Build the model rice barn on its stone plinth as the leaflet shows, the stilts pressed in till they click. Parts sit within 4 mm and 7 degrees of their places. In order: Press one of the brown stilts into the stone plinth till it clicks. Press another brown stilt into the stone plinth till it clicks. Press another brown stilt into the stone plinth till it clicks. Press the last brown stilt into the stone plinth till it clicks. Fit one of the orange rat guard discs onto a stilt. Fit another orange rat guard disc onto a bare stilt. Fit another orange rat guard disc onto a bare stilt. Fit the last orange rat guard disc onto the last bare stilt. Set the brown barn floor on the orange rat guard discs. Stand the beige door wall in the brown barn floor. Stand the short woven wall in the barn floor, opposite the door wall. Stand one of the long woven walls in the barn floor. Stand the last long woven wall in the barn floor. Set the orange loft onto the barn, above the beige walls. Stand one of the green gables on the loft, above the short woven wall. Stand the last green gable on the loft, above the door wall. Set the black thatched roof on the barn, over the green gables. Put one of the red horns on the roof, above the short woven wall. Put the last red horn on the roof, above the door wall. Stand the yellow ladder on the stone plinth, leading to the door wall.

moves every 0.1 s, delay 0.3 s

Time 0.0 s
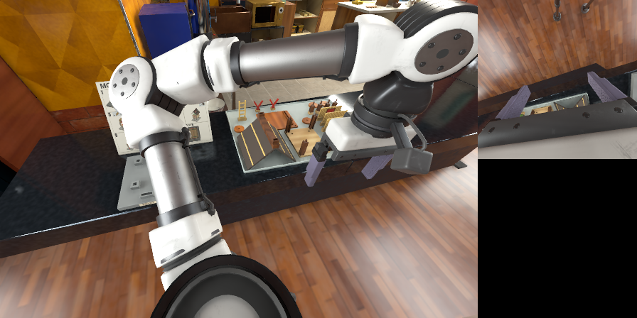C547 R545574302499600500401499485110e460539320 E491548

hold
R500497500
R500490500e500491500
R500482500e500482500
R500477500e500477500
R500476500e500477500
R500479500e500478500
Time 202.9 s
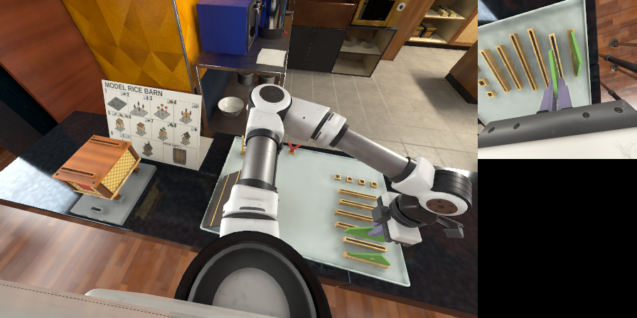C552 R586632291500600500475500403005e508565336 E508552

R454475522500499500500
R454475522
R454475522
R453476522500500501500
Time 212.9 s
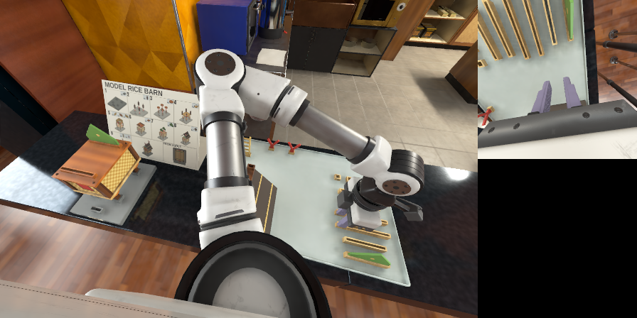C552 R572629291500600500476500403024e499549333 E508552

R530510476
R521507483
R510503491
R503501497
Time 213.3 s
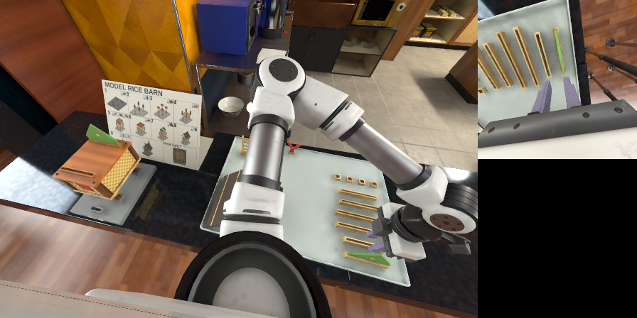C552 R589634278499600500475500403024e523552331 E508552

hold
hold
R500510501499500499500
R499520502
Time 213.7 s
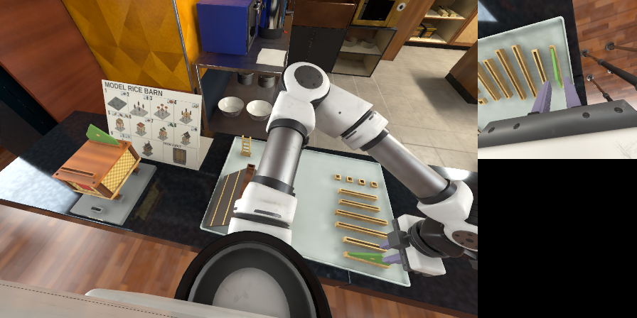C552 R593635275499600500475500403024e527553330 E508552

R499526502
R500525500500501500500
R500521500
R500515500
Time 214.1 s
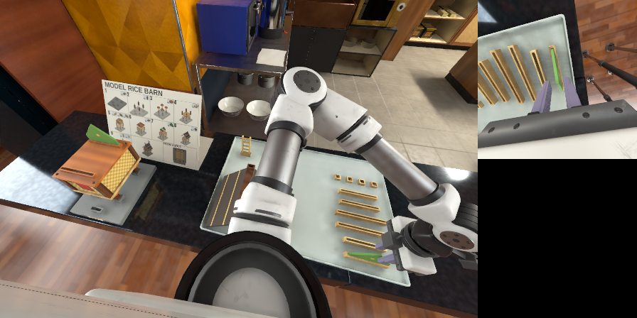C552 R592642275500600499475499403024e527557331 E508552

R500508500
hold
hold
R500500500500500500476
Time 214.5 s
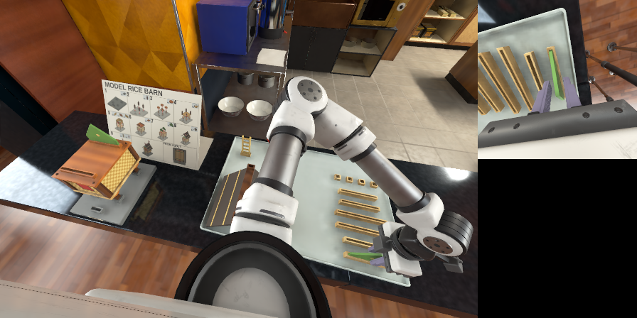C552 R592649275500600499475499403024e529560331 E508552

hold
hold
hold
hold
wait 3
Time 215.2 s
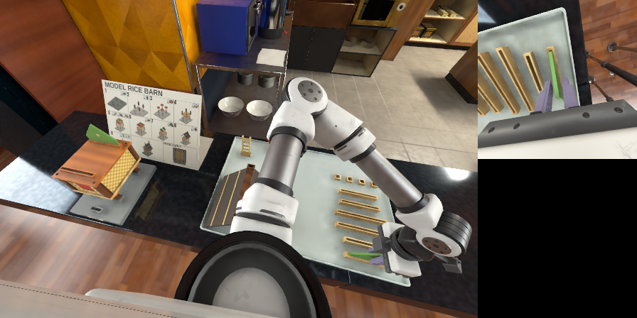C552 R592649275500600499475499403006e529560331 E508552

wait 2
R500491500
R499481501
R495472505
R490468510
